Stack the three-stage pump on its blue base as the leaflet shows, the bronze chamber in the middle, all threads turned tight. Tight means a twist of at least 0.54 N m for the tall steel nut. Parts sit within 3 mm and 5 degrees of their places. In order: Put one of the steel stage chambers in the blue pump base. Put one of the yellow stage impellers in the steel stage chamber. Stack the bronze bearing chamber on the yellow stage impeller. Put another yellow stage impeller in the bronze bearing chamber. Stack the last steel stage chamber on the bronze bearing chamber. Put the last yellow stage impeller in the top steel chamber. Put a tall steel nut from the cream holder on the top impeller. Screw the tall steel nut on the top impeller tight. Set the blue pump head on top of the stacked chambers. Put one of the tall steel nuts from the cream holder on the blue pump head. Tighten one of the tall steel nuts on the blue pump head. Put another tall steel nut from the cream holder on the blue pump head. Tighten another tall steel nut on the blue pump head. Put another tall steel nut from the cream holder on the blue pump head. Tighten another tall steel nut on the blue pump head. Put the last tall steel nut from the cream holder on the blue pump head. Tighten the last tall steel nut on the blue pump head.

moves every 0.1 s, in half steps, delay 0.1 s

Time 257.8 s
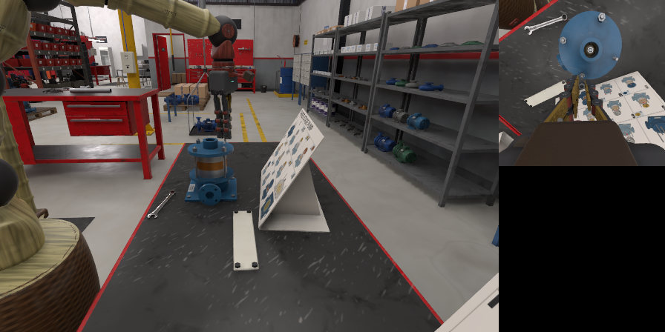C521 R482554462500600500526500597012e393466410

R479504595503412500500
R485514564503440500500
R491520530503468500500
R496514508
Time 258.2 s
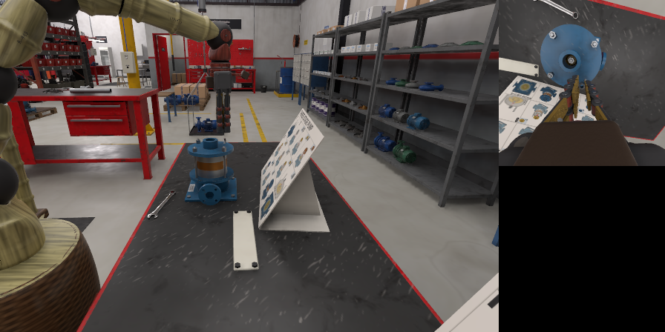C521 R478556482500600499466501594012e396469419

R497502500502496499500
R497496497
hold
hold
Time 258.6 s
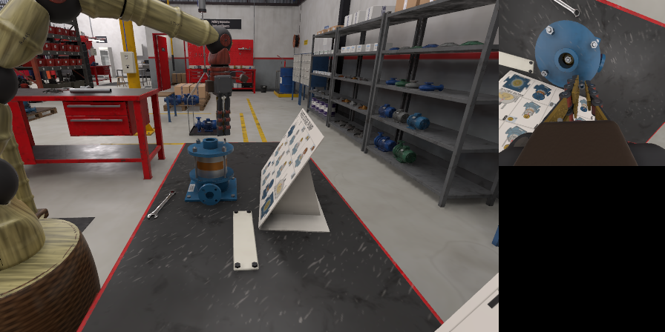C521 R478558483500600500461500592012e396469419

R502500499
R504504499
R507506499
R504506499
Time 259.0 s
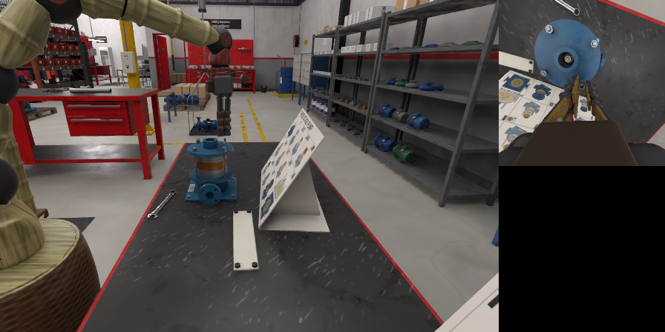C521 R478559483500600500461500592012e396470419

R502506499
R500506497
R499508498
R499508498
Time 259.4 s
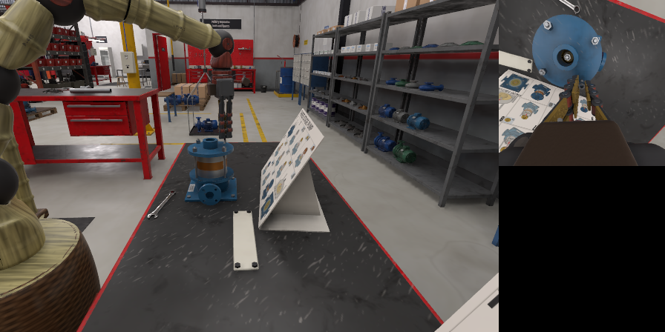C521 R479561483500600500461500592012e397470420

R499508498
R499508498
R499508498
R499506498
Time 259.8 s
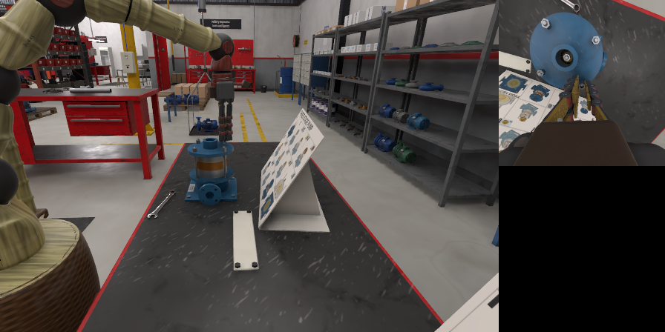C521 R479564483500600500461500592012e398471421

hold
R499496498
hold
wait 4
R502496499502550499500
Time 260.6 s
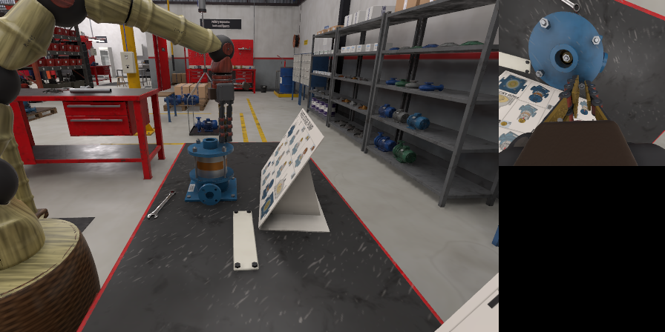C521 R479564483500600500461500592012e398471421

R503498497503598500500
R503498497503620500500
R503498497501620502500
R503498497500620500500
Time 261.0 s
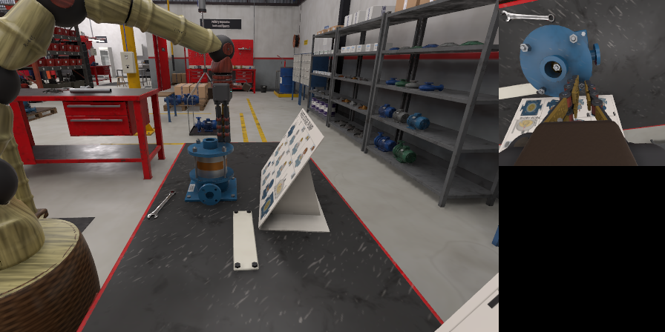C521 R479564484500600500515500599012e398471421

R502498496502622499500
R502498496502622499500
R501498494503622500500
R501498494503622500500
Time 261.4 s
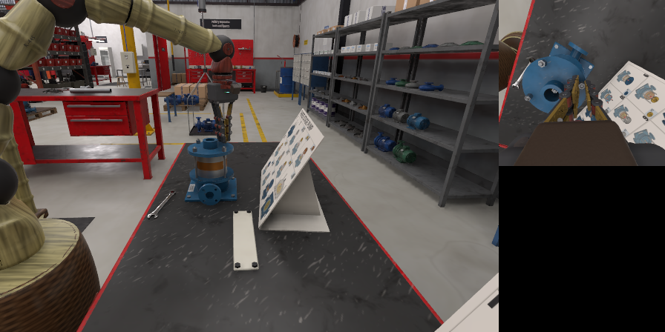C521 R479565484500600500586500552012e398471421

R501498494500622500500
R499498496500622500500
R499498496500620500500
R499498496501620502500
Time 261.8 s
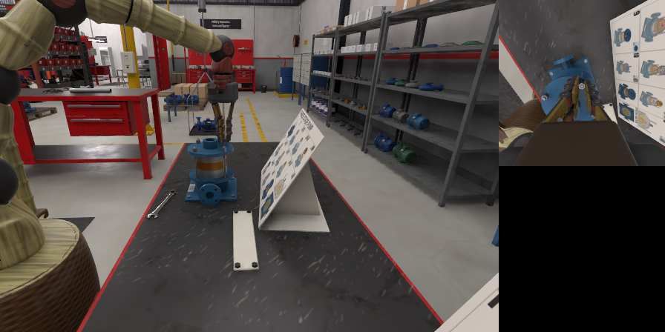C521 R480565484500600500594500467012e398471421

R499498496501622502500
R497498497503622500500
R497498497502622499500
R497498497501622502500
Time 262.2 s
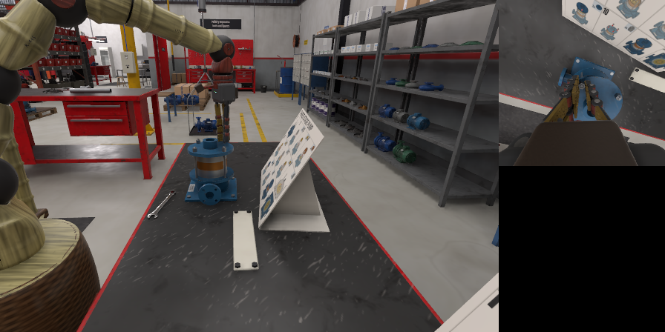C521 R480565483500600500535500406012e398471421

R499498498501620502500
R499498498503620500500
R499498498502620499500
R499498498503620500500
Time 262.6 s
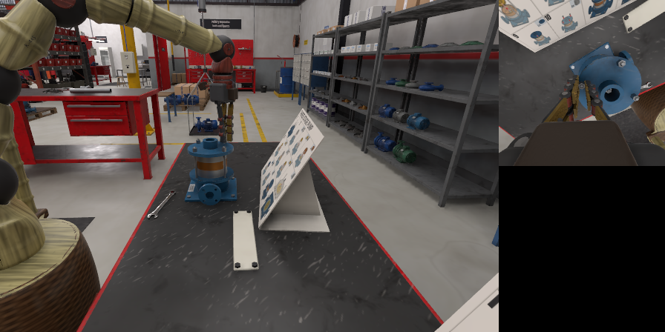C521 R480565483500600500441500419012e398471421

R500498500503620500500
R500498500503620500500
R500496500502620499500
R500496500502620499500
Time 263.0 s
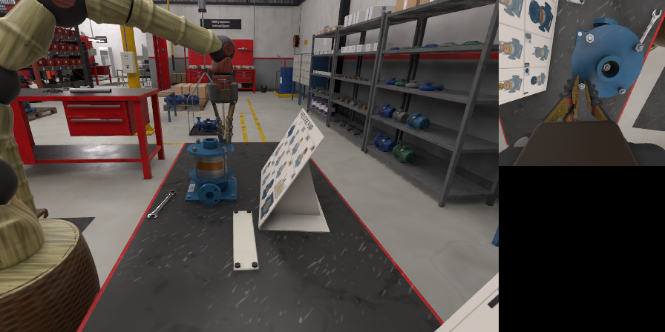C521 R479565483500600500401500483012e398471421

R500496500503614500510
R502496499503580500508
R502496499502542499500
R502494499499508498500
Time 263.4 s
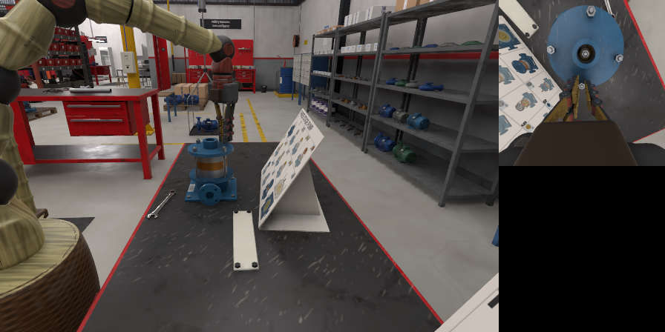C521 R479565483500600500417499556012e398471421

R499490498500480500500
R496490498500440500500
R495492497502404499500
R496496498499386498500
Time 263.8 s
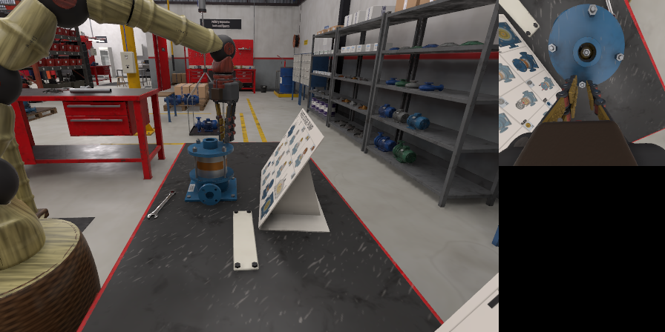C521 R480564484500600500410500544020e398471421

R497496497499384498500
R499498498499382498500
R497496497500382500500
R497496497500384500500
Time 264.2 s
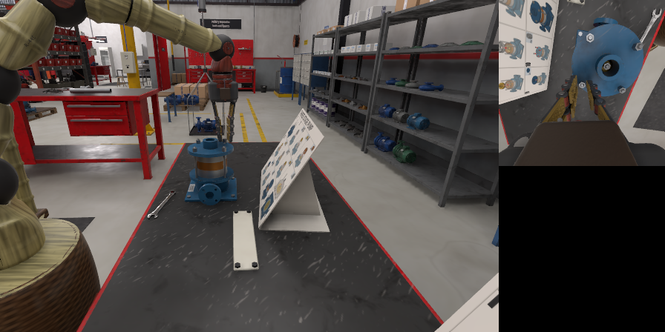C521 R480564484500600500407500462020e398471421

R497496497499384498500
R497496497499384498500
R497496497499382498500
R499496496499382498500
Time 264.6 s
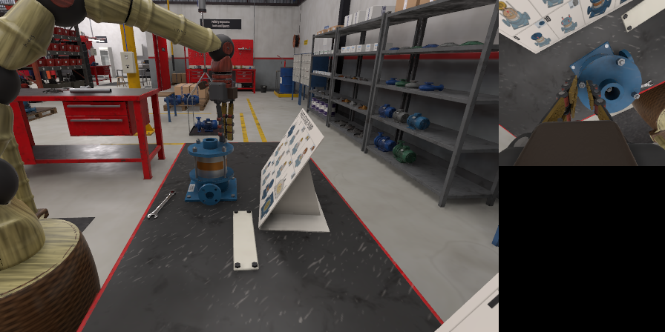C521 R479564484500600500477500403020e398471420

R499498496497384500500
R499498496497384500500
R499498498500384500500
R499496498500382500500
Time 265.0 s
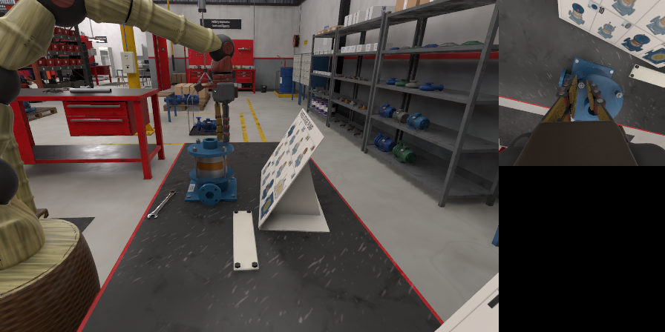C521 R480564483500600500550500413020e398471420

R497494497499382498500
R499496496499384498500
R499496498499384498500
R499498498499384498500
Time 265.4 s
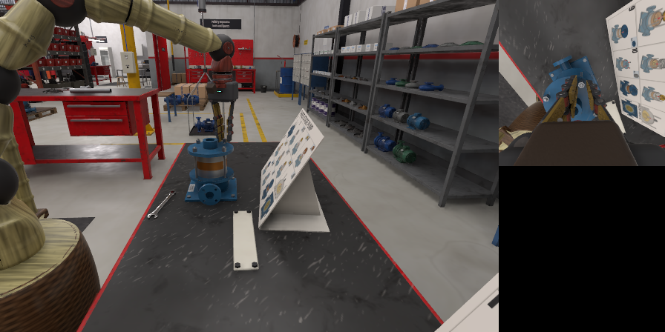C521 R480564483500600500600500491020e398471420

R499496498499382498500
R499496498500382500500
R499496498500384500500
R499496498499384498500
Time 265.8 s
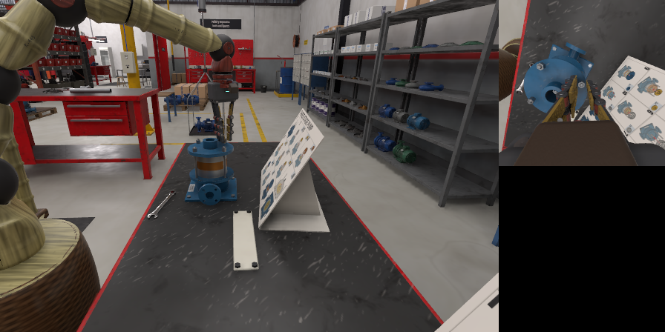C521 R480564483500600500579500561020e398471420

R499496498499384498500
R499496498499382498500
R499496498500388500489
R497496497500422500500
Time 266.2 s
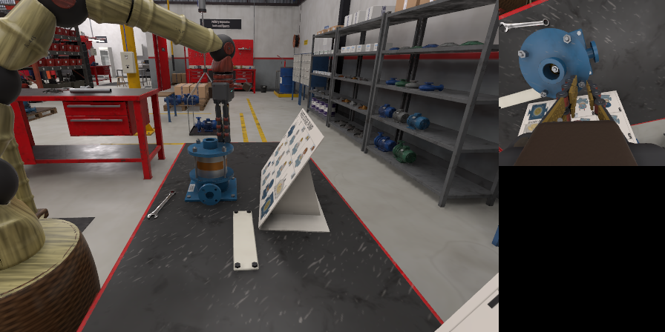C521 R480564484500600500506500600020e398471421

R497496497500458500500
R496496498502482499500
hold
R499496496500500500500
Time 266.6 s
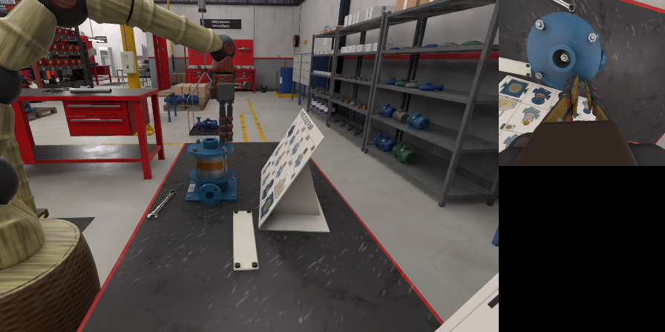C521 R480564484500600500467500594013e398471421

hold
R499494496500500500496
hold
hold
R499494496500550500500
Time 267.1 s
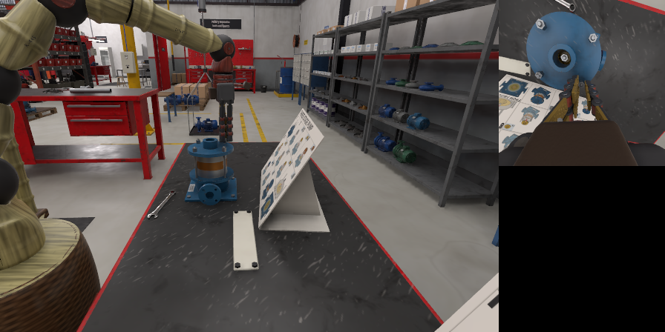C521 R480564484500600501466499594012e398471420

R499496496500598500500
R499496496500618500500
R499494496500620500500
R499494496501620502500
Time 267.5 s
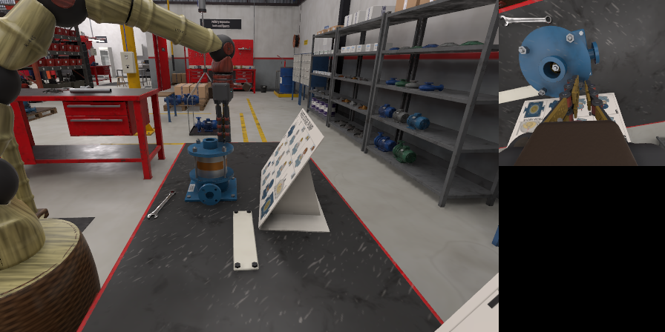C521 R480564484500600500521500598012e398471420

R497494497501618502500
R497494497501618502500
R497494497500620500500
R497494497502620499500
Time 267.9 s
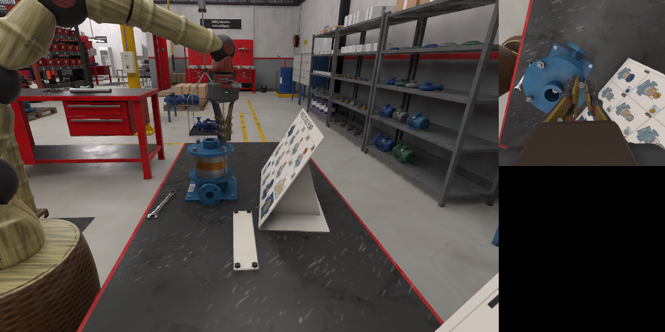C521 R480564483500600500588500547012e398471420

R497494497503618500500
R499494498503618500500
R499494498501620502500
R499494498501620502500
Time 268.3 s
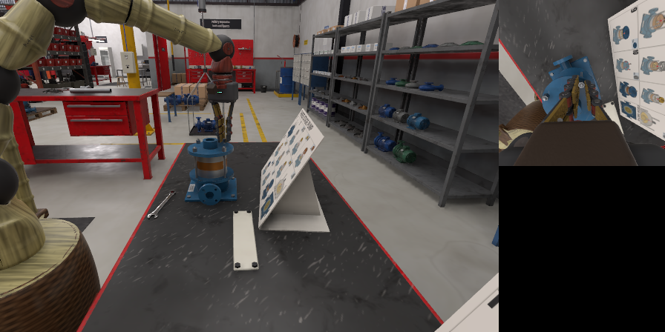C521 R480564483500600500593500463012e398471420

R499496498503618500500
R499496498502618499500
R499496498502620499500
R500496500503620500500
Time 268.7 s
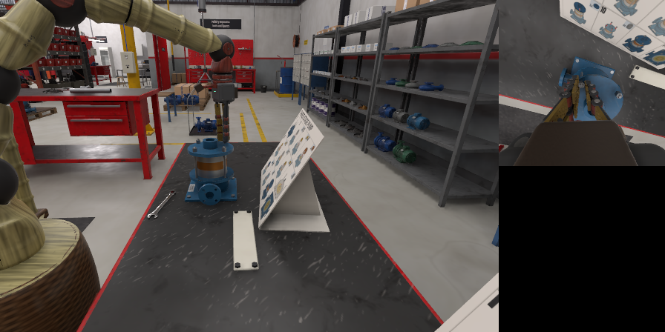C521 R479564483500600500532500405012e398471420

R500496500503618500500
R500496500501618502500
R500496500500620500500
R500496500502620499500
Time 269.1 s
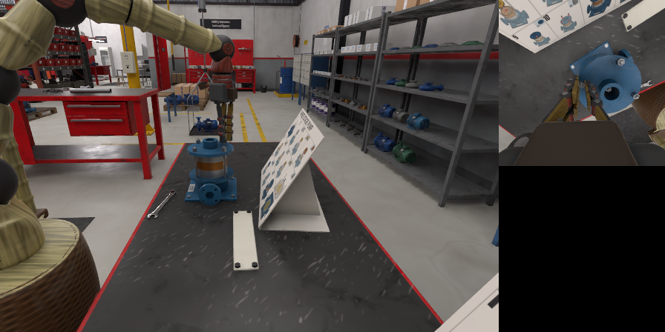C521 R479564483499600500448500414012e398471421

R502496499502618499500
R502496499502618499500
R502496499502618499500
R502496499502620499500
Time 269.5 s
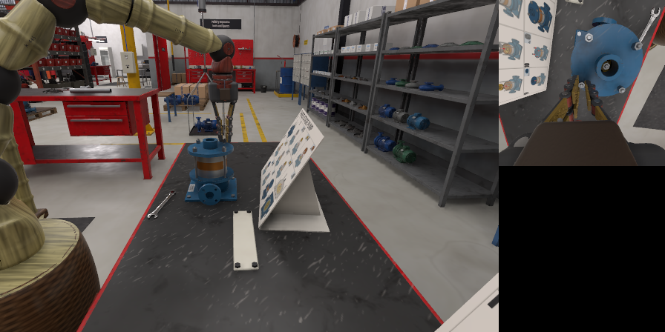C521 R479564484499600500401499484012e398471421

R502496499502614499510
R502496499502580499508
R500494497502542499500
R500494497502508499500
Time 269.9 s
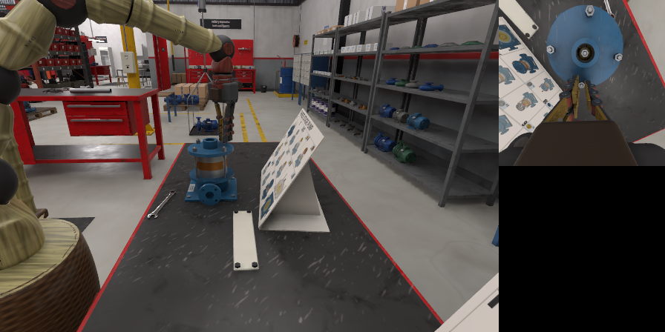C521 R480564484500600500420500559013e398471421

R499496498500480500500
R496498498500438500500
R496498498499404498500
R497496497499386498500
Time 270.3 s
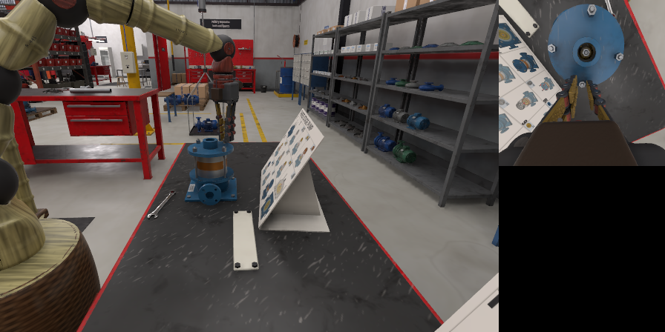C521 R480564484500600500410500545020e398471421

R497496497499384498500
R497496497500384500500
R497496497500384500500
R497496497499382498500
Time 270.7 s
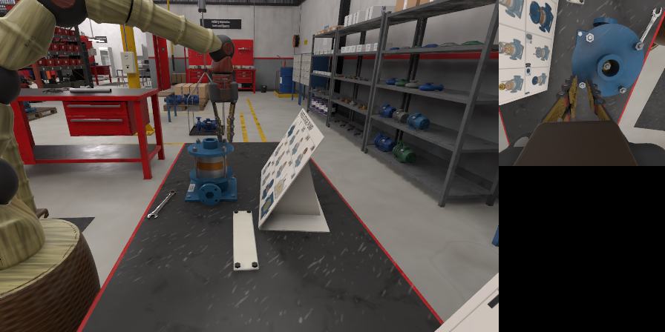C521 R480564484500600500407500464020e398471421

R497496497499382498500
R497496497499382498500
R497498497500384500500
R497498497499384498500
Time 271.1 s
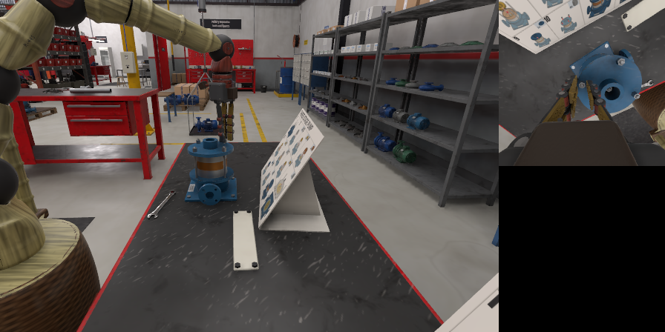C521 R480564484500600500467500406020e398471420

R499496496499384498500
R497496497499382498500
R497496497497382500500
R500496497497384500500
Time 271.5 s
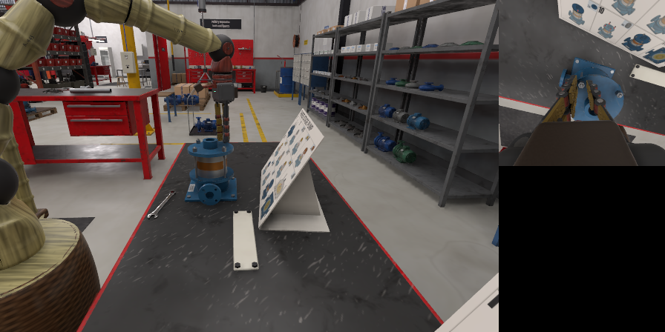C521 R479564483500600501558500419020e398471420

R500496497499384498500
R500498497500384500500
R497496497500384500500
R499496498499382498500
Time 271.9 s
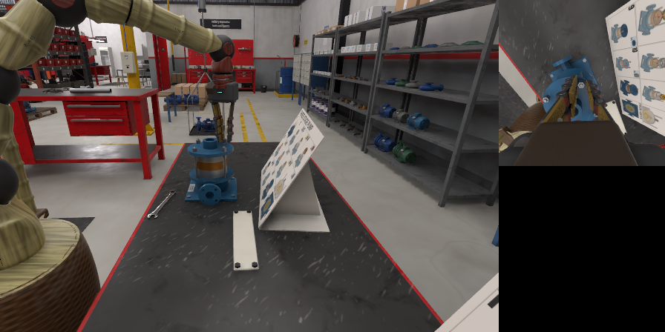C521 R480564483500600500598500480020e398471420

R499496498499382498500
R499496498499384498500
R499496498500384500500
R499496498500384500500
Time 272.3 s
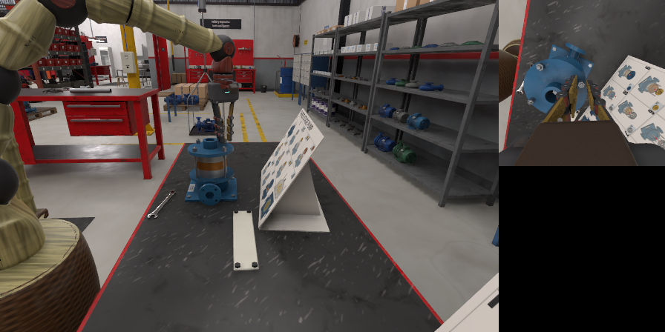C521 R480564483500600500580500560020e398471421

R499496498499382498500
R499496498499382498500
R497496500499390498489
R497496500500422500500
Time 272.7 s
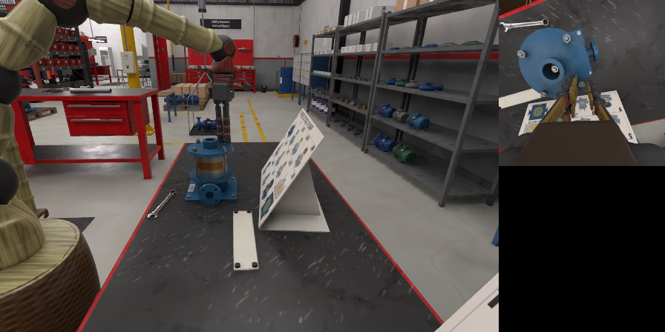C521 R480564484500600500506500600020e398471421

R497496497500456500500
R497496497502482499500
hold
hold
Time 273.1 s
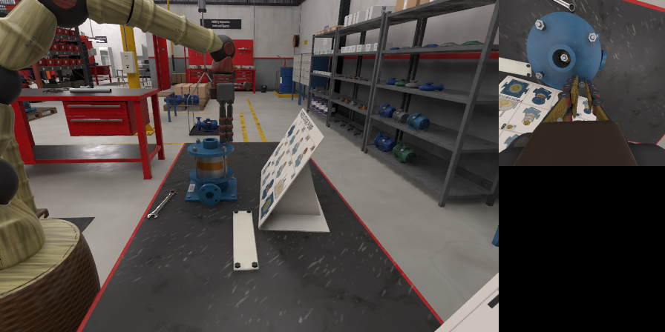C521 R480564484500600500467500595014e398471421

hold
R500496497500500500496
R500496497500500500504
hold
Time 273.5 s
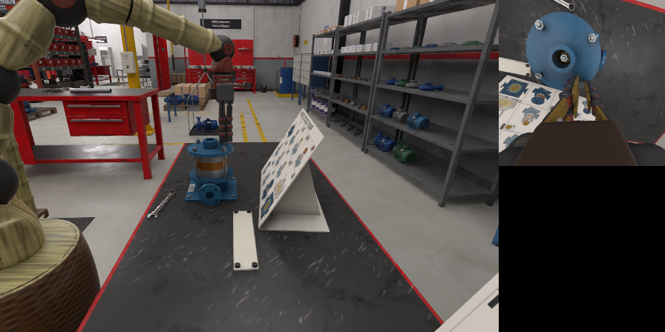C521 R480564484500600500467500594012e398471421

hold
R499496496500548500500
R499496496500596500500
R499496496500618500500
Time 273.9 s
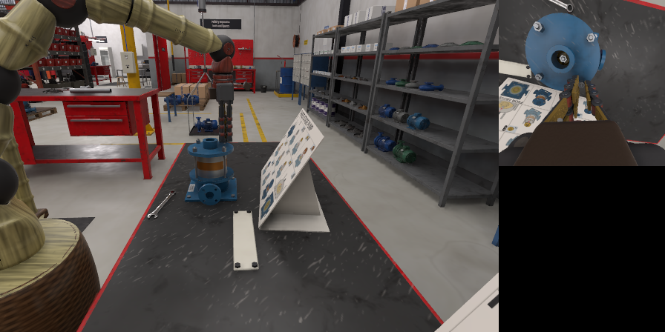C521 R480564484500600500479500598012e398471421

R499496496501620502500
R499496496503620500500
R499496496501620502500
R499496496500620500500
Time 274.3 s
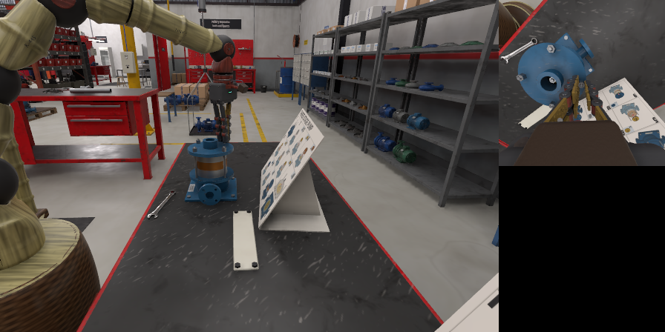C521 R480564484500600501569500573012e398471420

R499496496500618500500
R497496497500618500500
R497496497501618502500
R497496497503618500500
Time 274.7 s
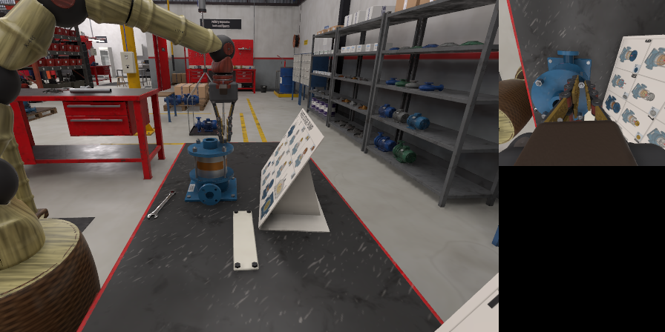C521 R480564483500600500600500505012e398471421

R497496497503620500500
R499496498501620502500
R499496498501618502500
R499496498500618500500
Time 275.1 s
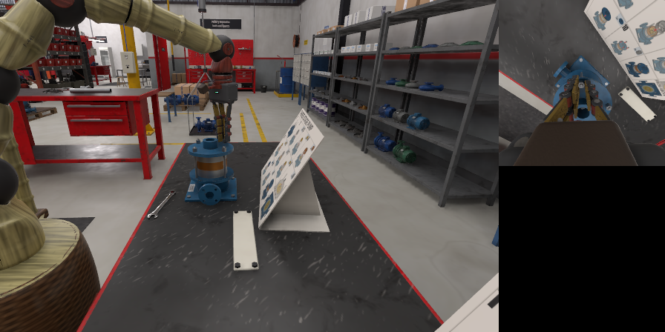C521 R480565483500600500568500427012e398471420

R497496500502618499500
R499496498502618499500
R500496500503620500500
R500496500503620500500
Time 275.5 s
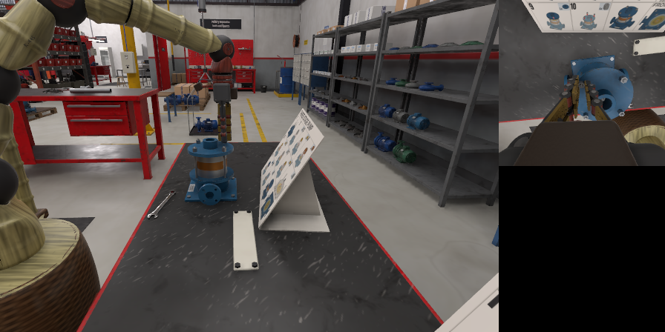C521 R479565483500600500489500401012e398471421

R500496500503618500500
R500496500502618499500
R500496500502618499500
R503496500502618499500
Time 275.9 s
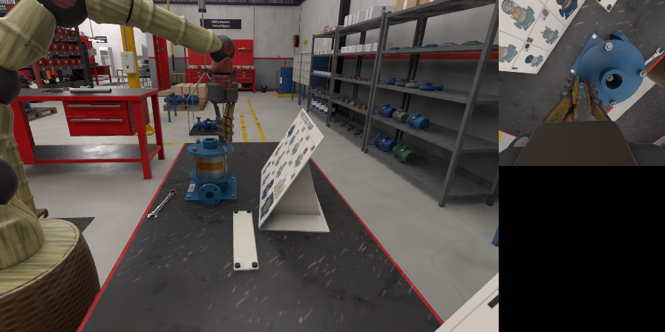C521 R479565483499600500417499444012e398471421

R503496500502618499500
R502496499502620499500
R503496497502614499510
R503496497502580499508
